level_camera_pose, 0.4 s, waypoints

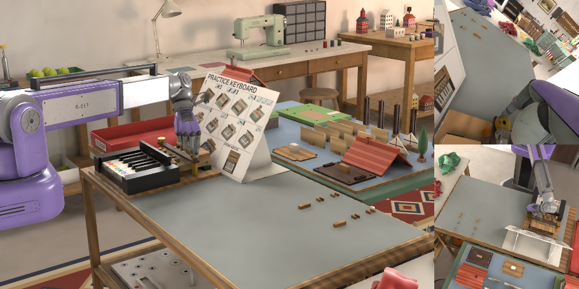R -93 617 1782, 1 100 0, 25 0 -97, 3, tips 13 31 122, 17 64 123, 7 33 70, -8 29 64, -17 31 57. Base. Camera 714, -1 31 95, 100 4 0
R477654695501600500525500403003t500500500i500500500m500500500r500500500l500500500 B500500500

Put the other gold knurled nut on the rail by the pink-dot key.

R477654696500600500520500402000t507524490i502478493r500500498l501500501
